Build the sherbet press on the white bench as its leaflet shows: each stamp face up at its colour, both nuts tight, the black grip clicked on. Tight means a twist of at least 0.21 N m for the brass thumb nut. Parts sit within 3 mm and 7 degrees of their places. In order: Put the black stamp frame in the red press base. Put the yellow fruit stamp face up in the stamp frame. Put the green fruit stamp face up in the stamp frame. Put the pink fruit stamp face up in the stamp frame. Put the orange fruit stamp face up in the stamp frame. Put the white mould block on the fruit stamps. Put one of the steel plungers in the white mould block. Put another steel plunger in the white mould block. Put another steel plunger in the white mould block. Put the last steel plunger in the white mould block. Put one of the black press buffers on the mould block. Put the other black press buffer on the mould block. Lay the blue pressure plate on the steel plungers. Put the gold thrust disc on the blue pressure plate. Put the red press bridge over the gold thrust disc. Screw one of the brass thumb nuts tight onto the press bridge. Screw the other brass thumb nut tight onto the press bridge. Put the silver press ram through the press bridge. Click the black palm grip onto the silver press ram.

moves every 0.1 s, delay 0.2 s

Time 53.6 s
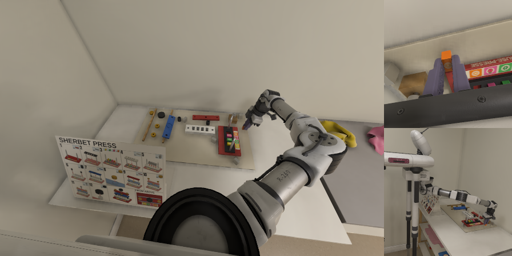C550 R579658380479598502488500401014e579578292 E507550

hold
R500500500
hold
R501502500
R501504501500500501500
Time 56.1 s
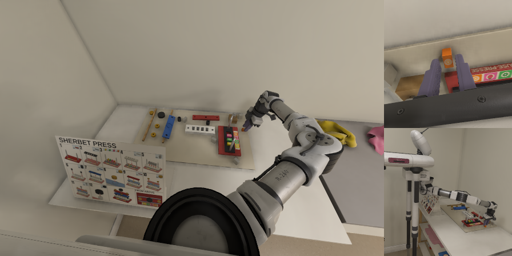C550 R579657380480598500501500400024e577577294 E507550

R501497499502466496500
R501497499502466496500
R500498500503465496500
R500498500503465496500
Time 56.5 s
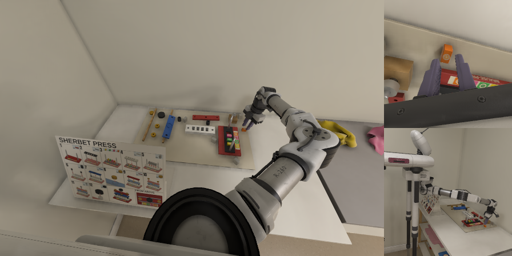C550 R579655380488599494550501413033e576576297 E507550

R500498500504466497500
R500499501504466497500
R500500501504467498500
R499503501504471499500
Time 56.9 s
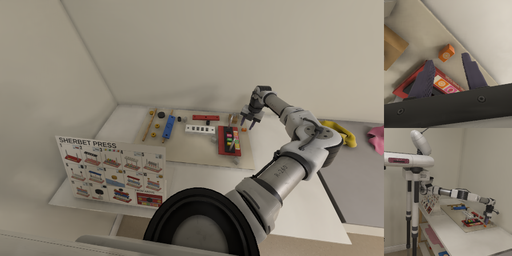C550 R579654380497600495587501450043e577574295 E507550

R499506501503478499500
R500504501502488500500
hold
R500500500
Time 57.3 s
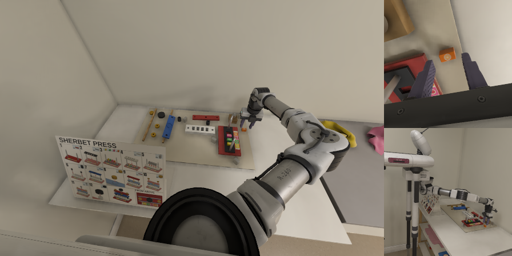C550 R579656380500600500599500487043e578575293 E507550

R499500500500500500500
R499501500
R499505500
R499510500
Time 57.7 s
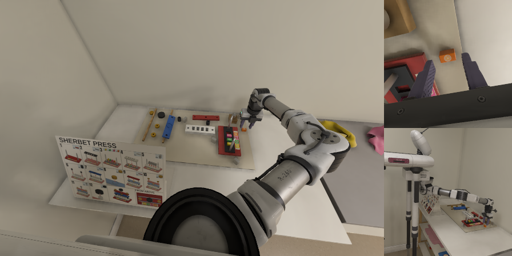C550 R579656380500600500599500489043e578575293 E507550

R500512500
R500511500
R500506500
R500502500
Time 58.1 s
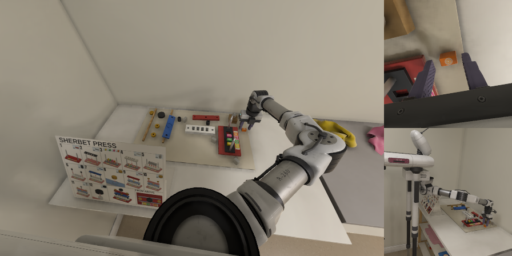C550 R579660380499600500599501489043e578578293 E507550

hold
R500500500500500500460
R500500500500500500460
R500500500500500500460
R500500500500500500462
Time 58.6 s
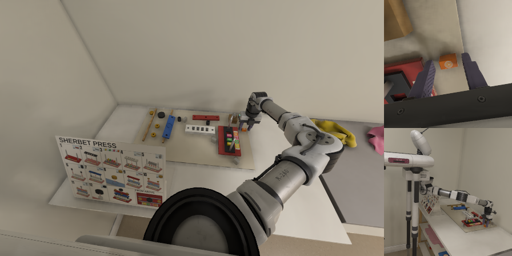C550 R579661380499600500599501489038e578578294 E507550

hold
hold
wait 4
R500487500
R500472500
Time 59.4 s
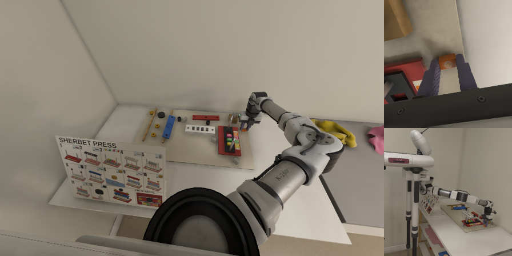C550 R579661380499600500599501489026e578578294 E507550

R496459498
R490453497
R482453495e502477491
R475457492e501476491
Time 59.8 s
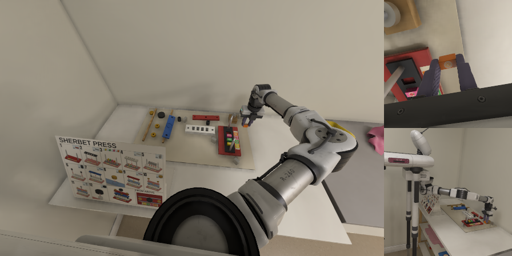C550 R577645380500600500599500489026e579569291 E507550

R467465490500501500500e500477492
R462475488
R463500488
R468525490
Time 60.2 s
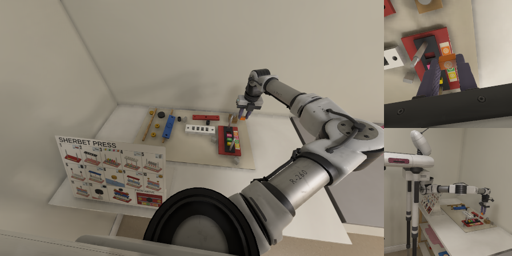C550 R563629375500600501599500488026e579559287 E507550

R478542494
R488547496
R495541498
R499530499
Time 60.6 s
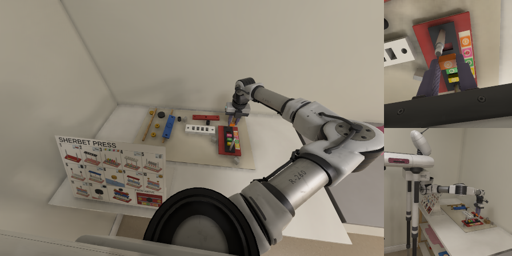C550 R553644372500600500599500488026e580565288 E507550

R500516500
R500505500
hold
hold
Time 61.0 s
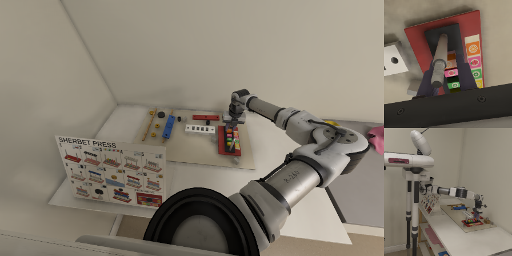C550 R553653372500600500599500488026e580569290 E507550

R500501500
R500504500
R500505500
R500505500
R500504500
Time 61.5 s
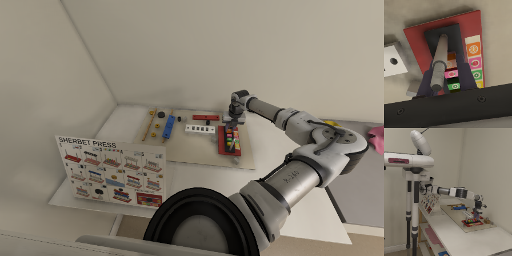C550 R553654372500600500599500488026e580570290 E507550

R500504500
R500505500
R500505500
R500503500
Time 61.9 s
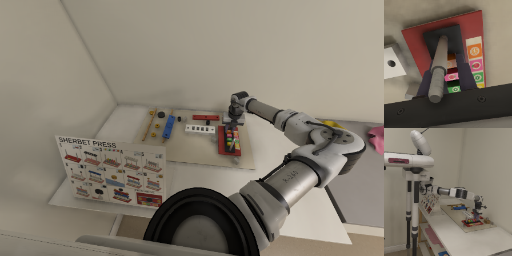C550 R553656372500600500599500488026e580571290 E507550

hold
R500501500
hold
R500501500499500500510
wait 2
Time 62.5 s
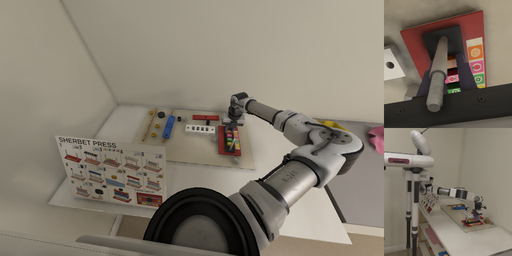C550 R553657372500600500599500488026e579571290 E507550

hold
hold
hold
R500486500
R498472501
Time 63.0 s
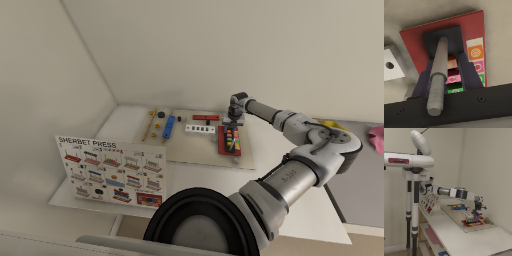C550 R553657372500600499599500488036e579571291 E507550

R491462502
R481459503500499501500
R468468506500494501500
R459482508500488500534
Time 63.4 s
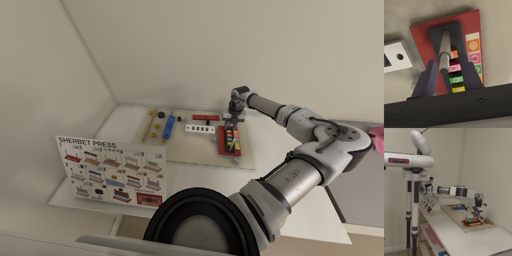C550 R550644373500600500599500488036e578563290 E507550

R459495508500478500500
R464503507500469500500
R471508505500465500500
R475509505500464500500
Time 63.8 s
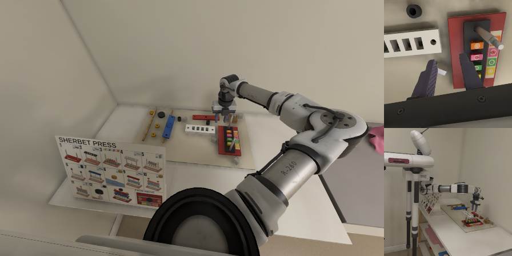C550 R534638376500600500599500513042e573562298 E507550

R477511504500464500500
R478512504500464500500
R479512504501464500500
R481513504501464500500
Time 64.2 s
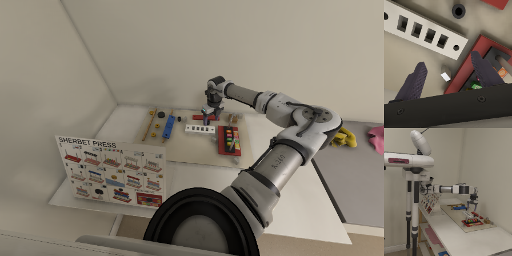C550 R522642377500600499578500563070e569566304 E507550

R481515503500464500500
R483517503500466500500
R487521502500473500500
R491521501500482500500
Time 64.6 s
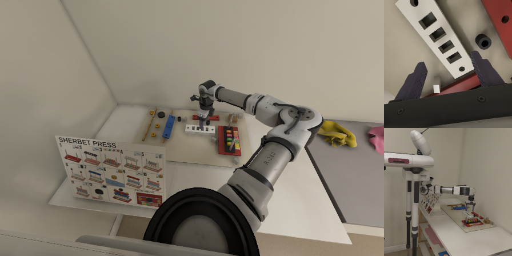C550 R514648379500600500533500594070e566571309 E507550

R495513500500491501500
R499504500
hold
hold
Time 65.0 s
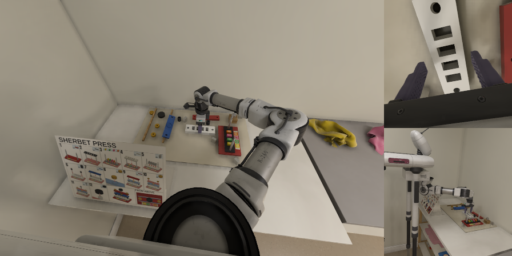C550 R511655380499600500511500599070e565574310 E507550

R500505501
R501510501500501500500
R501513500
R500513500
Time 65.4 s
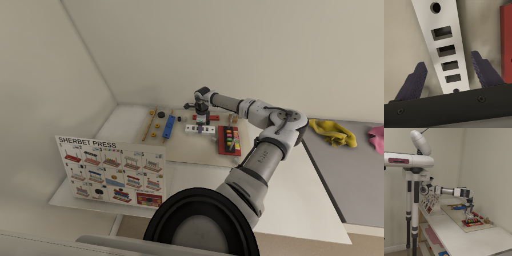C550 R511656380499600500511500599070e564575311 E507550

R499511500
R500508500
R500505500
hold
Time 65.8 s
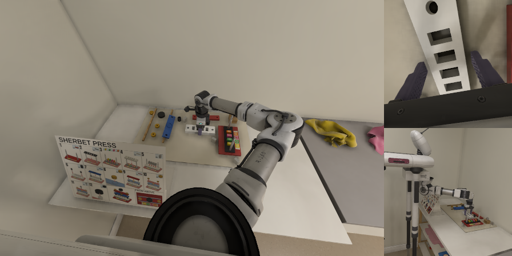C550 R511662380499600500512500599070e564578311 E507550

hold
R500500500500500500460
R500500500500500500460
R500500500500500500460
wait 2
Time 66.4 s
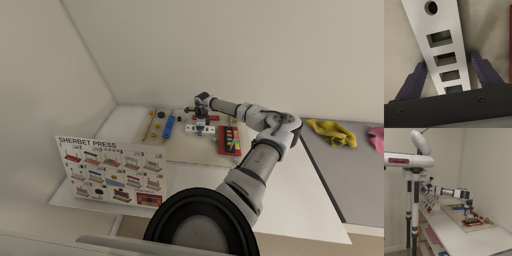C550 R511663380499600500512500599070e564578311 E507550

R500500500500500500460
R500500500500500500490
R500500500500500500490
R500500500500500500490
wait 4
R503485499500502500500
R506470497500506500500
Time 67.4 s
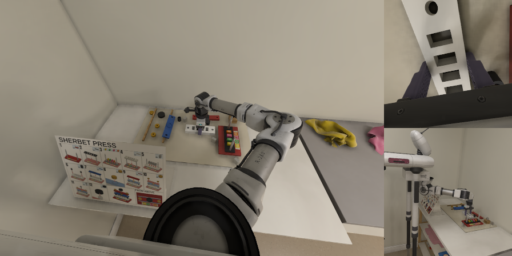C550 R511663380499600500512500599054e564578311 E507550

R514458493500516500500
R523454490500526500500
R531456487500533500500
R534461485500537500500
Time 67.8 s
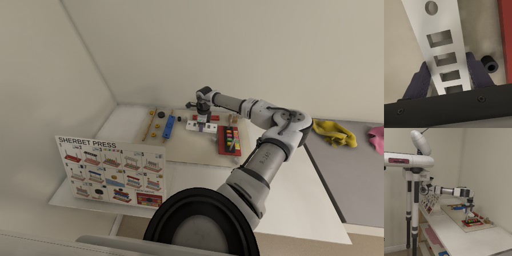C550 R515649378499600500529500596054e569569305 E507550

R535467485499539500500
R535471485499539500500
R536475485500539500500
R536478484500539500500e512486471
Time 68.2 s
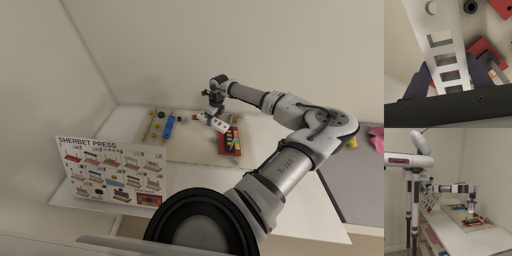C550 R530633371500600500576500565054e576558293 E507550

R535482484499539500500
R534489485499537500500
R526501489500528500500
R517511493500518500500
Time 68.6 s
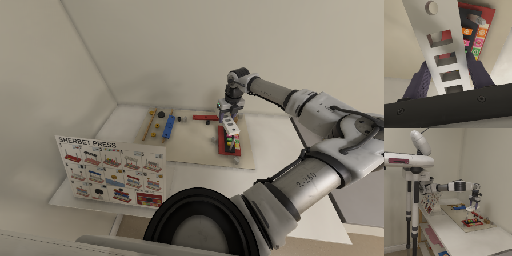C550 R545624364500600500599500512054e580552281 E507550

R508510496500509500500
hold
hold
hold
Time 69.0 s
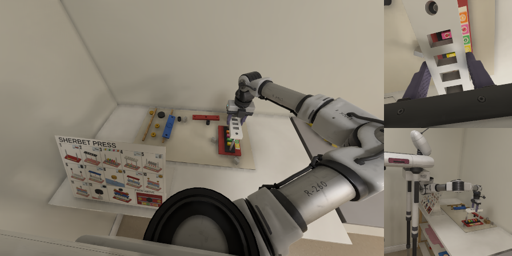C550 R552628361499600500599501488054e582553277 E507550

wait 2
R499501500
R499503500
R500505500
R500505500
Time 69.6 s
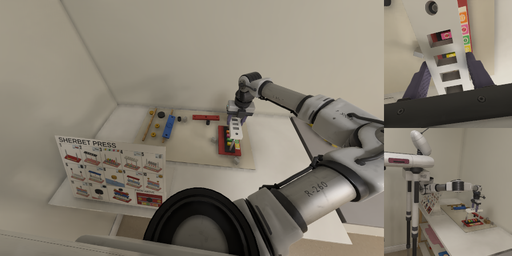C550 R552628362499600500599501488054e582553278 E507550

R500505500
R500505500
R500505500
R500505500
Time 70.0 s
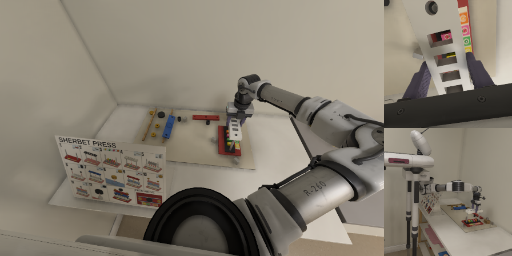C550 R552631362499600500599501488054e582555278 E507550

R500505500
R500505500
R500504500
R500504500
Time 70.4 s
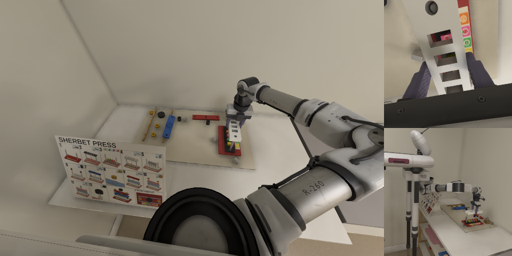C550 R552633362499600500599501488054e582556279 E507550

R500504499
R500504499
R500503500
R499502500
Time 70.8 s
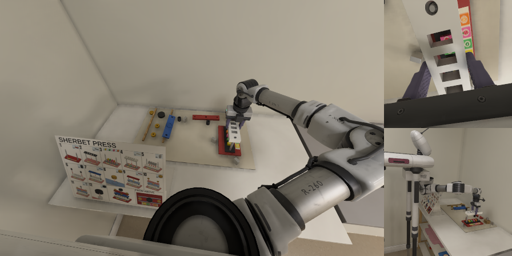C550 R552635362499600500599501488054e582557279 E507550

R500501500
R500501500
hold
hold
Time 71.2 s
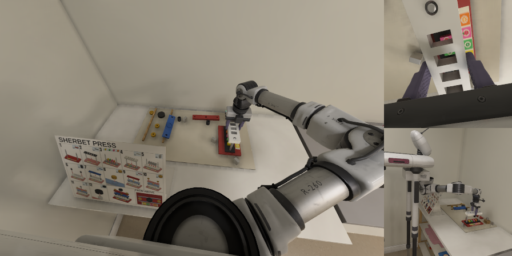C550 R552637362499600500599501488054e582557279 E507550

hold
R500505500
R500512500
R500520500
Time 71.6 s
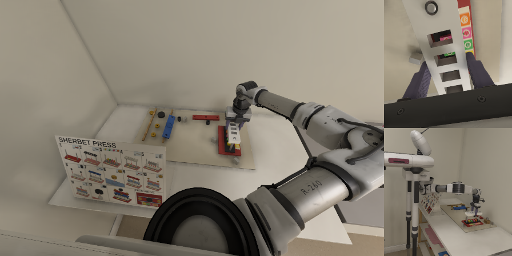C550 R552638362499600500599501488054e582558279 E507550

R500526500
R499529500
R499527500
R500519500
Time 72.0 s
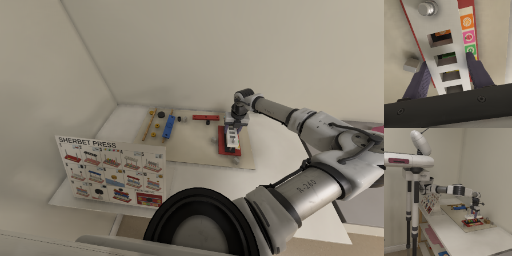C550 R552649362499600500599501488054e583564281 E507550

R500510500500500500500
R500506499
R500506499
R500505500
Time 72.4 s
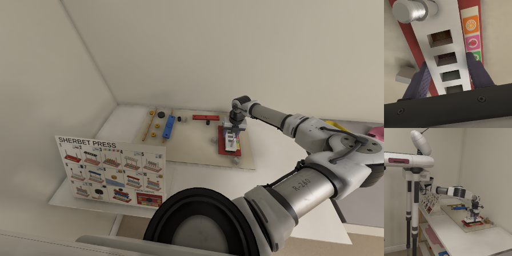C550 R552655362500600500599500488054e583567282 E507550

R500503500
hold
hold
R500501500500500500510
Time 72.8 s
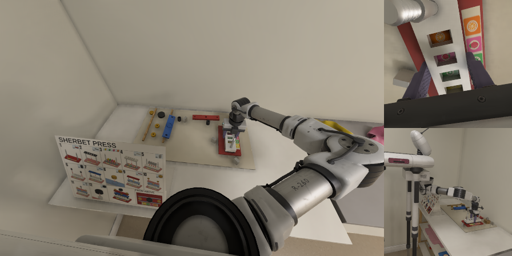C550 R552657362500600500599500488054e583568282 E507550

R500501500500500500509
hold
hold
hold
hold
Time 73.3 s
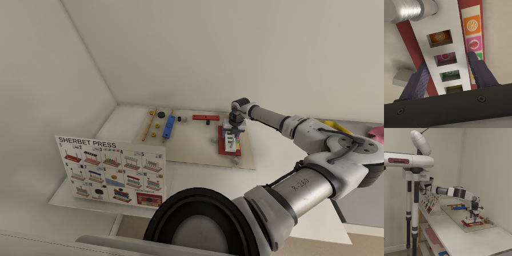C550 R552657362500600500599500488064e583568282 E507550

hold
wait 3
R501487502500496500500
R503476505500491500500
R506476510500480499500
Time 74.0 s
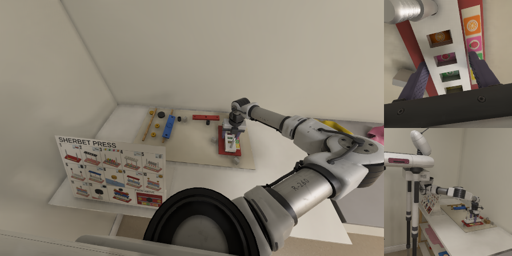C550 R552655362500600500600500490063e583567282 E507550

R510483516500469498500
R511488519500465498500
R512492520500464499500
R513493520500464499500
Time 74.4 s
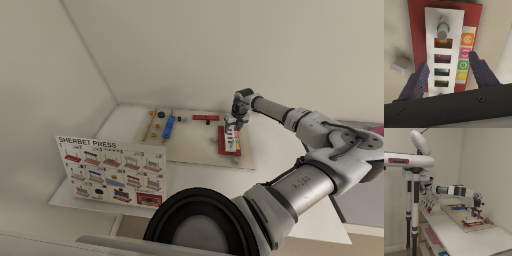C550 R556646368502600501595498530063e581564285 E507550

R513494521501464498468
R514496523502464498500
R514497524502464499500
R515497526501464499500
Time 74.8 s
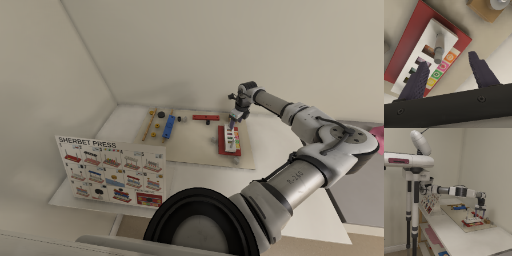C550 R562644378502600503566496575058e579567290 E507550

R517498529501465499500
R521501535502468499500
R524503539502472499500
R524507540501483500500
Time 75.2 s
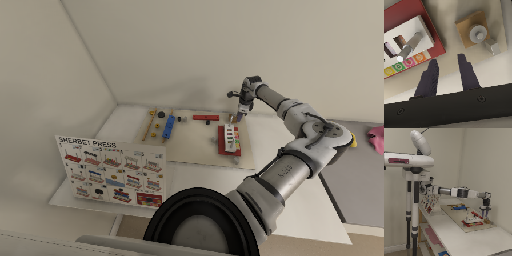C550 R569643391501600506520494598031e575572298 E507550

R522512538500494500500
R516518527
R509521515501500499500
R505514506
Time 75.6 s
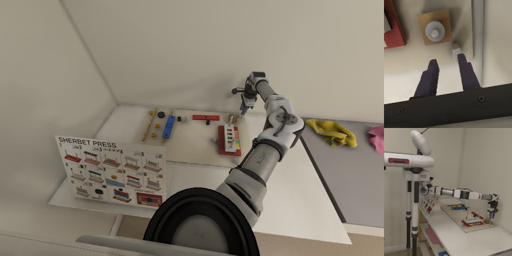C550 R578648406499600506504494600031e561580314 E507550

R502505502
R501501501
hold
hold
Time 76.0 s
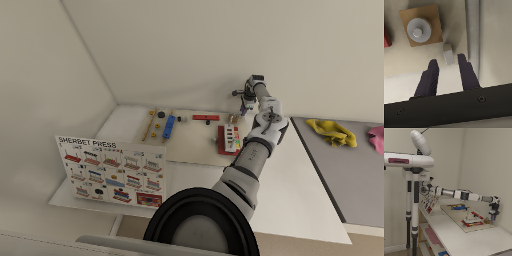C550 R579652408499600507504493600031e558582316 E507550

R500504500
R500508501500499500500
R500512502
R499513501
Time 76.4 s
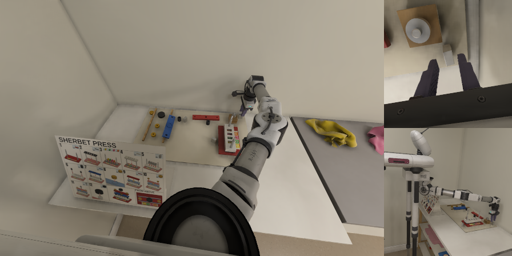C550 R579653408499600507504493600031e557583317 E507550

R500511500
R501508500
R500505501
hold
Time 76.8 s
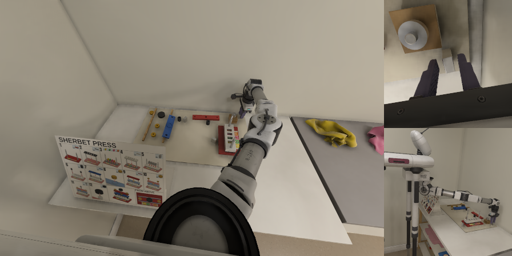C550 R579658408499600507503493600031e556586318 E507550

hold
R500499500500500500469
hold
hold
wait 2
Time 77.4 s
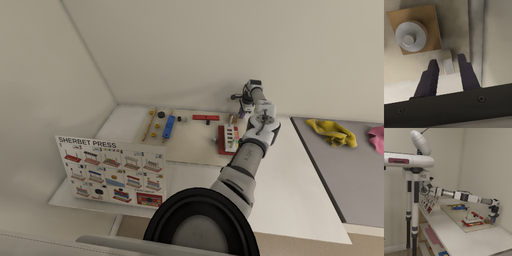C550 R579659408499600507503493600031e555586318 E507550

hold
hold
hold
R500487499
R498473497
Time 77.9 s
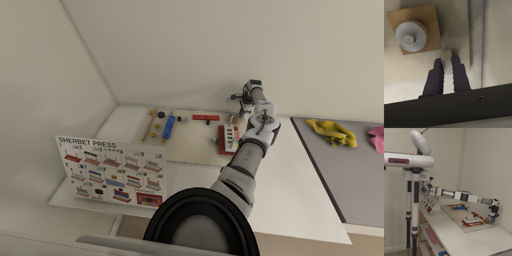C550 R579659408499600507503493600014e555586318 E507550

R495462491500501500500
R491457485499501500500
R487456480499501500500
R484458475498502501500
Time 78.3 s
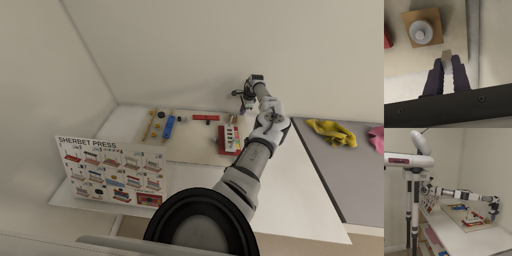C550 R578646406500600507504493600014e563577312 E507550

R482462471498502501500
R479465468498502501500
R477470465498502501500
R476476462498502501500
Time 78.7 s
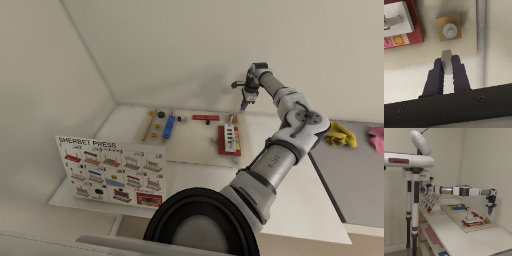C550 R571629394500600505506495600014e573565299 E507550

R474486460497502501500
R473497459497502501500
R476515463498502501500
R481531470498502501500
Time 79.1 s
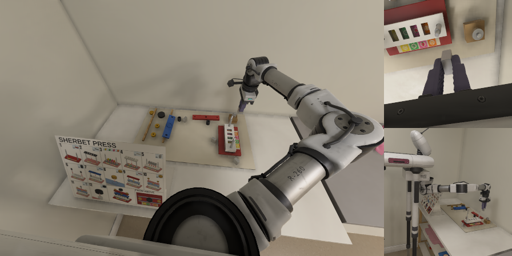C550 R560621378500600502509498600014e579557287 E507550

R487542480
R492544488499501500500
R496539494
R498529498
